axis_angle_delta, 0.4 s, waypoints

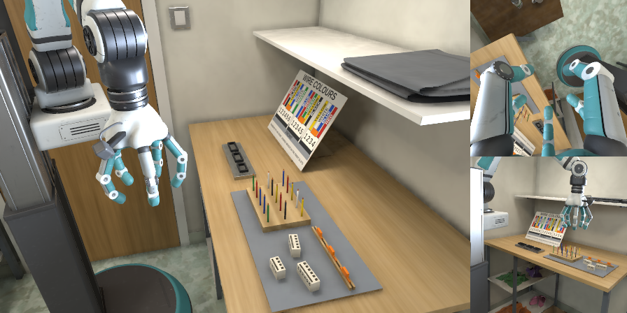R 165 -491 313, 0 0 -100, 0 100 0, 76, tips 0 -51 147, 48 -16 147, 26 35 147, -26 35 147, -48 -16 147. Base. Camera 102 -1011 630, 37 80 -48, 90 -44 -4

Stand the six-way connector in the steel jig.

position: 0.1 -0.3 -0.2; rotation: 0.36 0.93 0.12 0.1; gripper: 7.6; thumb: 0.0 0.0 0.0; index: 0.0 0.0 0.0; middle: 0.0 0.1 0.0; ring: 0.0 0.1 0.0; little: 0.0 0.0 0.0
base: 6.0 -7.7 0.1
